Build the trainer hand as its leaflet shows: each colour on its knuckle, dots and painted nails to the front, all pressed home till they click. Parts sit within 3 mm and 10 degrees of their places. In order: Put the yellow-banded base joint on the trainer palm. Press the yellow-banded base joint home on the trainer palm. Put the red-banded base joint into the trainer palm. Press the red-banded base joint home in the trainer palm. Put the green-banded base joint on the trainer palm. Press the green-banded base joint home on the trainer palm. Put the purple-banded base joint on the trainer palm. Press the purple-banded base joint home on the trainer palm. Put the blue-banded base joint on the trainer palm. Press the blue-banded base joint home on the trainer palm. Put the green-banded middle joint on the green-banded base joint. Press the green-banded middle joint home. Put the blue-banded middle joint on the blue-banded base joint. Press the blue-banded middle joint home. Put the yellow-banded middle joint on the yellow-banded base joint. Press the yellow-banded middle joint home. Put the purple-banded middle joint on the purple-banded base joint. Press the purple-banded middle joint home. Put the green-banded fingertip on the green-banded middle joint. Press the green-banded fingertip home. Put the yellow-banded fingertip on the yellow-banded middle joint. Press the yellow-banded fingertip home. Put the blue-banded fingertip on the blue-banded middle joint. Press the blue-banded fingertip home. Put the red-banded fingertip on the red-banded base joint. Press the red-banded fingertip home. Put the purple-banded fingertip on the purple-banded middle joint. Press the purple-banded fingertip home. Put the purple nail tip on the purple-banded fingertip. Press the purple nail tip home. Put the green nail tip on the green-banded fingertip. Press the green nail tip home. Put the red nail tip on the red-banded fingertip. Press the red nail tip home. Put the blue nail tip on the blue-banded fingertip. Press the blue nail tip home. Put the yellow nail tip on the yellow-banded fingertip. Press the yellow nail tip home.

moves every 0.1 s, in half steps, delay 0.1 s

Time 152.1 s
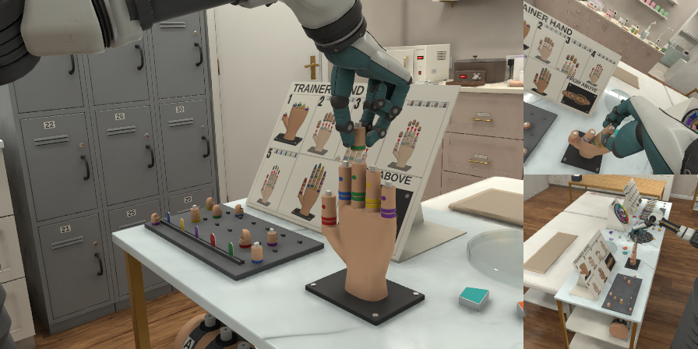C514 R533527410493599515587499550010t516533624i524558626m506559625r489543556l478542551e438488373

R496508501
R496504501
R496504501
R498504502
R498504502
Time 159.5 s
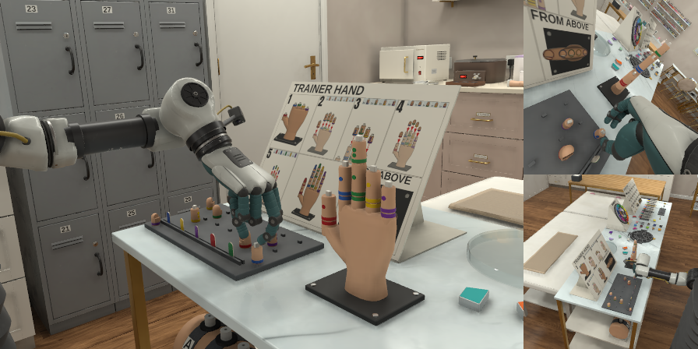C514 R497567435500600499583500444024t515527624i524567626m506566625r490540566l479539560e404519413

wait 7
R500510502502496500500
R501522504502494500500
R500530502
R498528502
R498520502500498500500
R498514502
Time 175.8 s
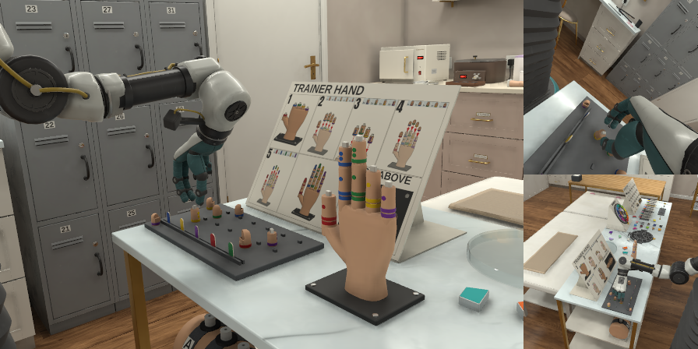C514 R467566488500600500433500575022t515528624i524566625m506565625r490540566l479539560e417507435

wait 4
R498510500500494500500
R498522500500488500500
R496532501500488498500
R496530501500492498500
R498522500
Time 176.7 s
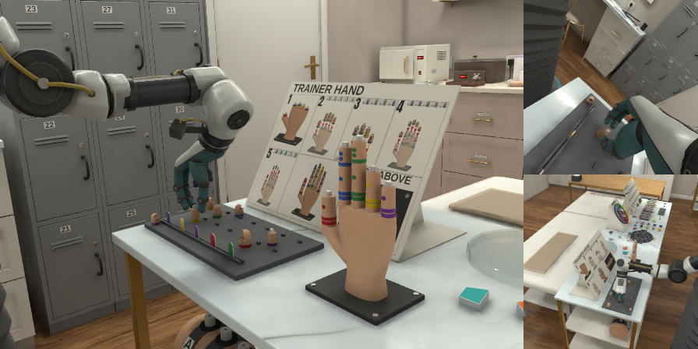C514 R467571488500600500429500570022t515528624i524566625m506565625r490540566l479539560e419505436

R498512500500498500500
R498506498
hold
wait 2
Rt500505500i500495500m500495500
hold
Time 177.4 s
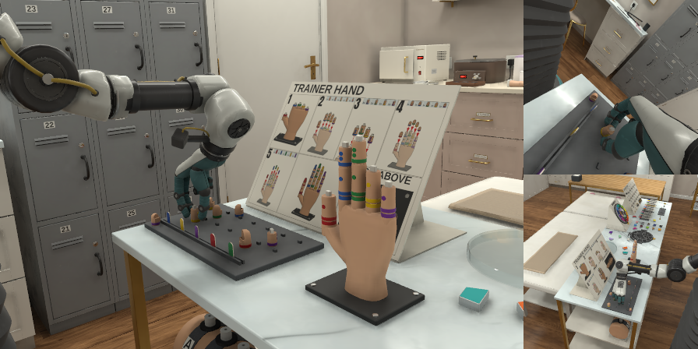C514 R467574488500600500428500569022t515528624i524566625m506565625r490540566l479539560e421504438

Rt500505500i500495500m500494500
Rt500505500i500495500m500494500
Rt500501500i500495500m500494500
Rt500503499i500498499m500498499
Rt501510496i499497498m500497497r500500498l500500498
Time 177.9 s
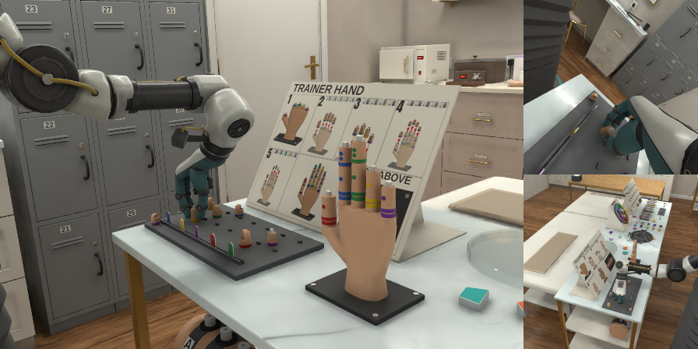C514 R467574488500600500428500569011t515532625i524559626m506558626r490540566l479539560e421504438

Rt501516495i499496498m500496497r500500497l501500497
Rt501515495i498494498m500494497
Rr500500497l501501497
R496492501i498492498m499493497r500500497
R496486501l500500498
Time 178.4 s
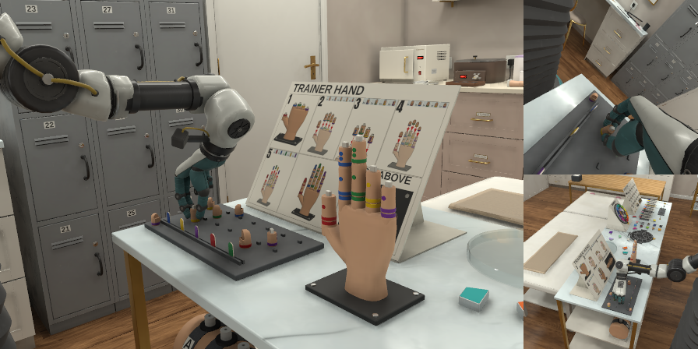C514 R467574488500600500428500569010t515535624i524560625m507559625r490540563l479540557e421504438

R496476501r500500497l500500498
R498466500
R498460500t501511497i499494498m500494498r500501497l500501498
R498456500t501508498i499495498m500495498l500501498
R498462500r500501498l500501498
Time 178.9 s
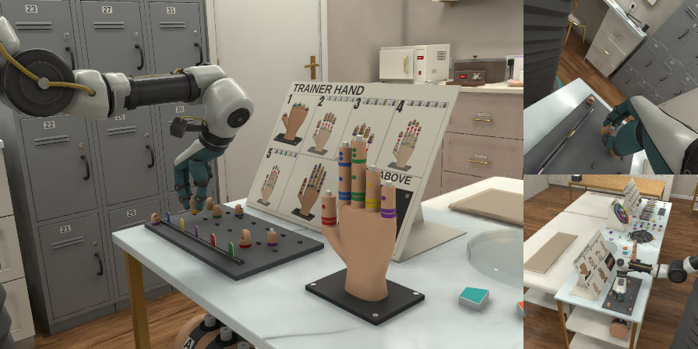C514 R467569488500600500428500569009t515535624i523560626m506558625r490540559l479540554e419505437

R498478500t501509497m500496498l500501498
Rr500501499
hold
hold
R506482489500506500500r499501499
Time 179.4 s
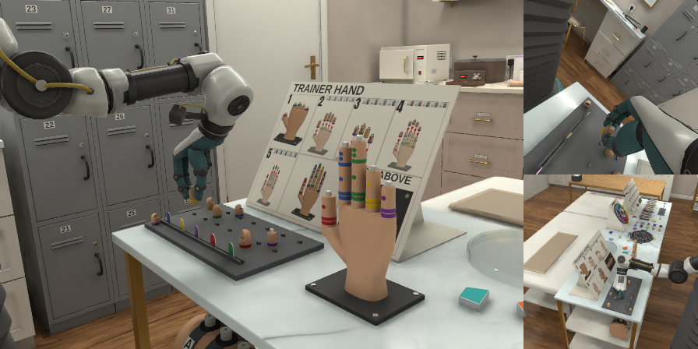C514 R467564488500600500428500569010t515534624i523560625m506558625r490542556l478542551e419506436

R518468476500514500500
R532460457500526500500
R542458447500534500500
R552456436500542500500
R556454434500546502500
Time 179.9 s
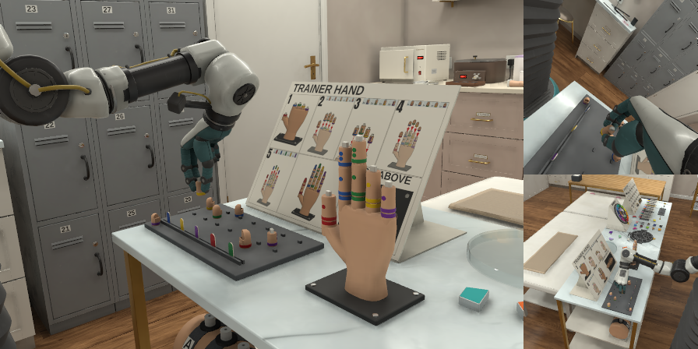C514 R473558481500600500439500580010t515534624i523560625m506558625r490543556l478542551e420508428

R557454429498550502500
R558452431500548500500
R557452429500548500500
R557452429500548500500
R557452427500550502500
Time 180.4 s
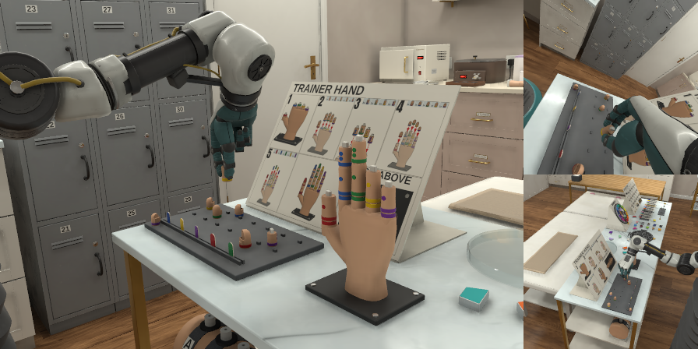C514 R487547464499600500475500597010t515534624i523560625m506558625r490543556l478542551e426508408

R557452429500550502500
R559452429500550500500
R558454431500548500500
R557452429500548500500
R555454430500548500500t500510497
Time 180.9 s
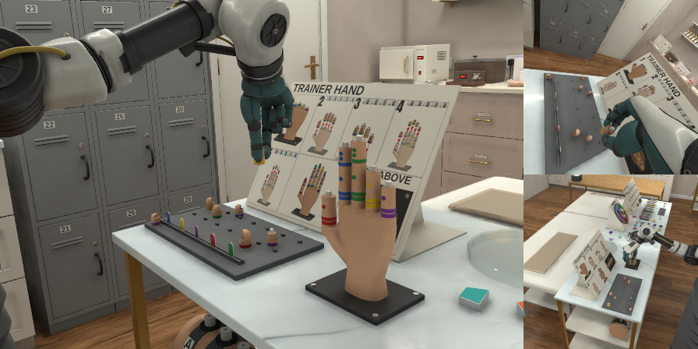C514 R502536446498600500517500599010t515534624i523560625m506558625r490543556l478542551e431503389

R557452429500548500500
R558452431500548500500
R557452429500548500500
R557452429500548500500
R557454429500548500500
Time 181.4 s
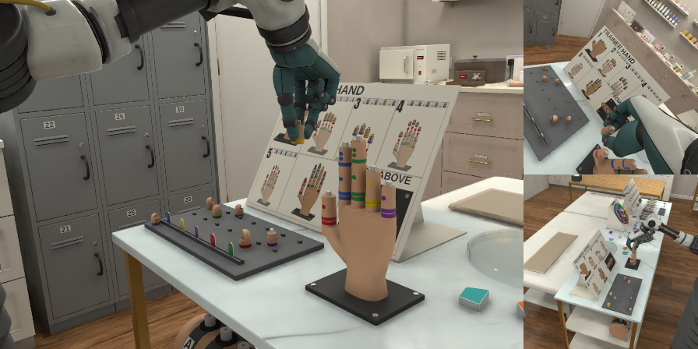C514 R517526429497600502555500584010t515534624i523560625m506558625r490543556l478542551e434494376

R559454429500548500500
R559464429500548500500i499494498m500495498
R559476429500548500500t500511497
R545506442500542500500t501512496i499493497m500494497
R531528461500534498500t501513496
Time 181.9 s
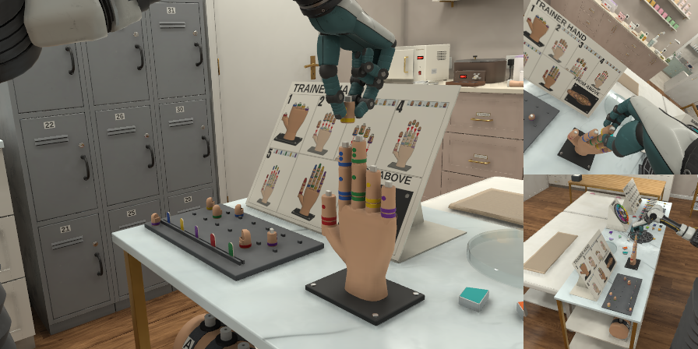C514 R532517411497600504584500555010t515534624i523560625m506558625r490543556l478542551e438487372

R514538481500522498500i499493498
R505532493500512498500
R498520498
R496510499
hold
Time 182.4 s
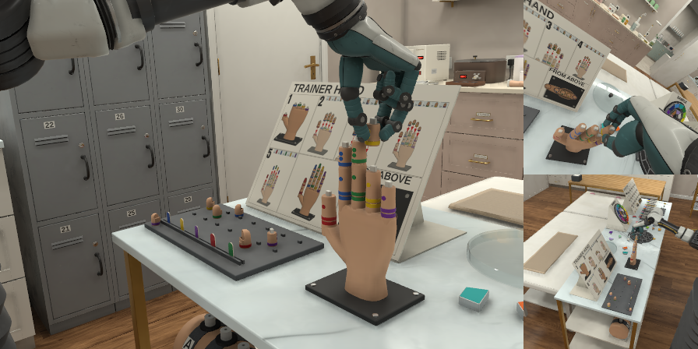C514 R536524405499600504592500539009t514534624i524559625m506558625r490543556l478542551e438489375

hold
hold
hold
hold
R496496503
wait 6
R498502500
R498508500502500502500
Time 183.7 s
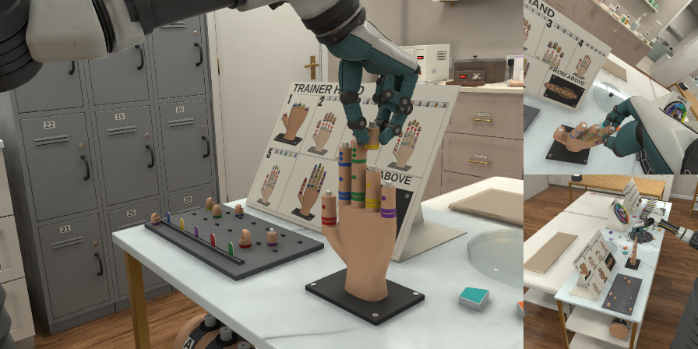C514 R536525405499600504592500539009t514534624i524559625m506558625r490543556l478542551e437489375

R498512500
R498512500502498502500
R498512500
R498512500500500502500
R498508500
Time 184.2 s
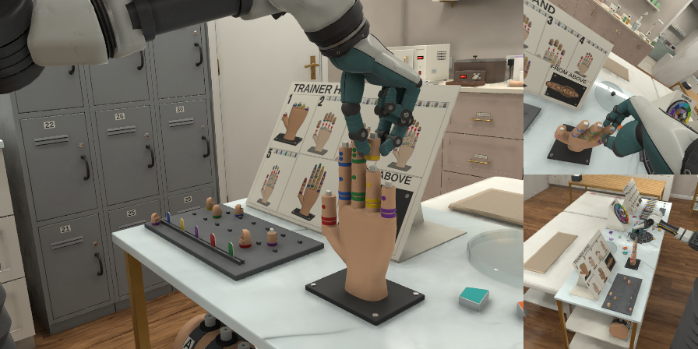C514 R536529405497600506592500540009t514534624i524559625m506558625r490543556l478542551e438490376

R498504500
R498502500
R496502501
R496504501
R496504501
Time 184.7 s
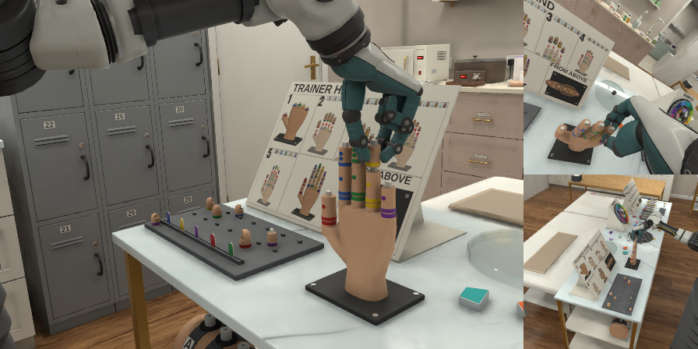C514 R537531405497600506592501540009t514534624i524559625m506558625r490543556l478542551e438490377

R496504501
hold
hold
hold
Rt502510497i499494498m500495498
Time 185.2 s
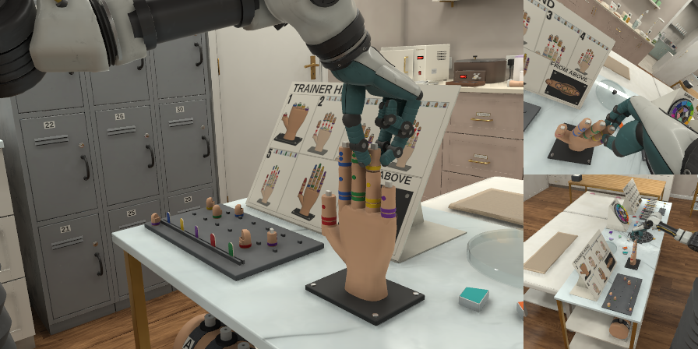C514 R537532405497600506592501540010t514534624i524559625m506559625r490543556l478542551e437491377

Rt501503499i500498499m500498499
Rt500499500i500501500m500501500
Rt500497500i500503500m500503500
Rt500495500i500505500m500505500
hold
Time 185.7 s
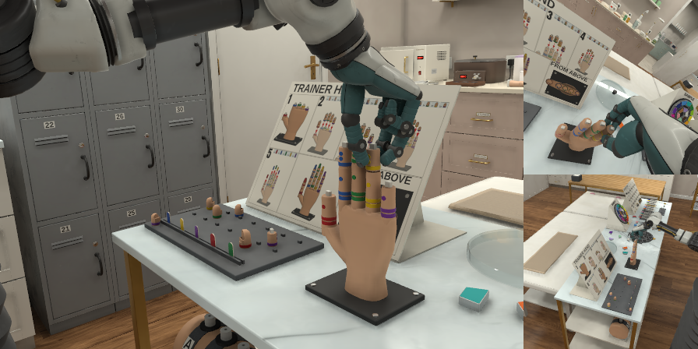C514 R536532405497600506592501540014t515532624i524562625m506561625r490543556l478542551e437491377

Rt500498500m500504500r500500501l500500501
Rt500499500r500500503l500498504
R498494500i500501500r501497505l500499503
R498484500r500498506l501498505
R496472501r500499503l500500503
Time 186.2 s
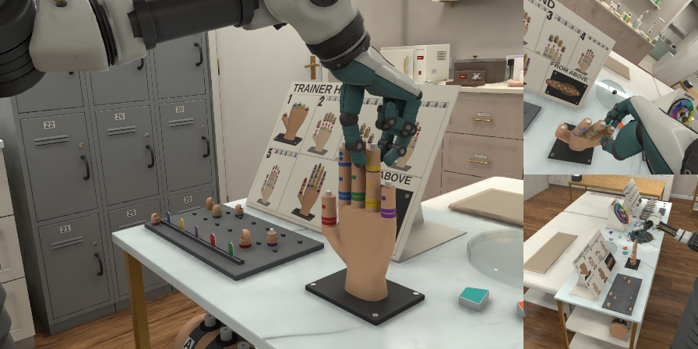C514 R536532405497600506592501540022t515529624i524565625m506565625r490541560l478540554e437491377

R496460501498500498500r500500502l500500503
R498458502495500497500r500500502l500500502
R507462507493500495500
R517472513493500495500r500500502l501500501
R519484514r500500502l501500501
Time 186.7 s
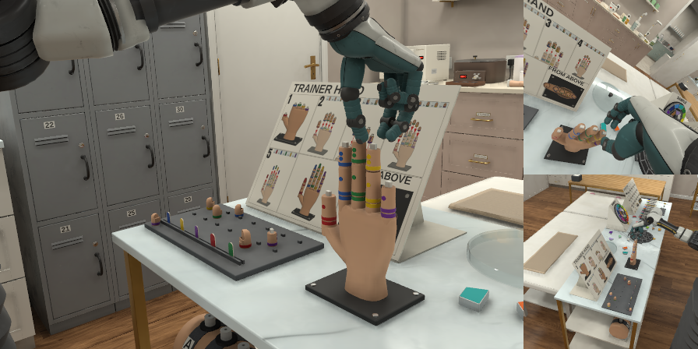C514 R538524406499600502592500540022t515528624i524566625m506565625r490540564l478540558e439489376

R517494513496500499500r500500502
R510502508
R503504504l500499501
R496506501
R496506499
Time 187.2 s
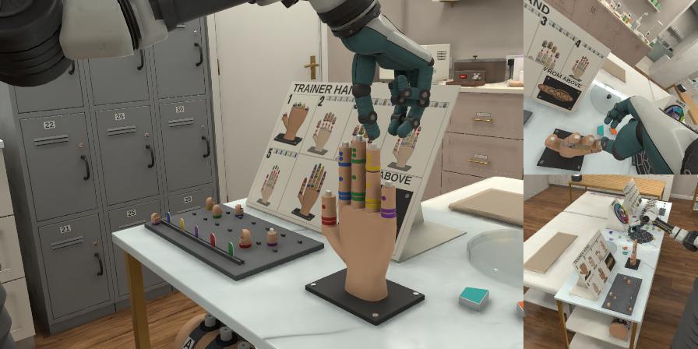C514 R541524408500600500592500540022t515528624i524566625m506565625r490540566l479539559e442489384

R496508499
R496512501
R496514501
R496518499
R496520499t501499501
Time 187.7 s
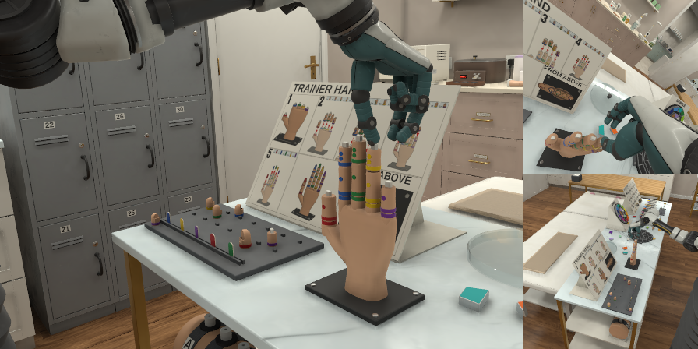C514 R541526408500600500592500540021t514529624i524566625m506565625r490540566l478539560e441489384

R496520499t501498501
Rt501497501
hold
Rt501496502
hold
Rt501496502
